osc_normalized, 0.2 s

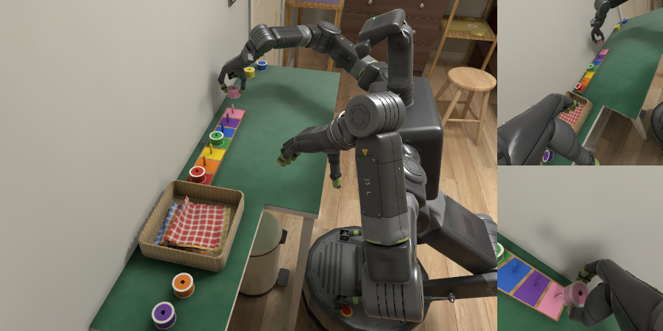R 614 -214 928, 0 0 -100, 100 -5 0, 41, tips 15 17 124, 24 73 125, 7 73 126, -10 43 56, -22 41 51. L 287 336 1083, 0 0 -100, -86 52 0, 96, tips 15 12 123, 21 -106 124, 4 -106 125, -13 -107 122, -28 -104 102. Base. Camera 290 914 1598, 17 -73 -67, -97 -23 -1

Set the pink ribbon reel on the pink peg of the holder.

[0.007, 0.059, -0.078, 0.011, -0.006, 0.005, 0.45, 0.000, 0.000, 0.000, 0.000, 0.000, 0.000, 0.000, 0.000, 0.000, 0.000, 0.000, 0.000, 0.000, 0.000, 0.000, 0.001, 0.003, -0.001, 0.000, 0.000, 0.000, -1.00, 0.000, 0.000, 0.000, 0.000, 0.000, 0.000, 0.000, 0.000, 0.000, 0.000, 0.000, 0.000, 0.000, 0.000, 0.000, 0.000, 0.000, 0.000]
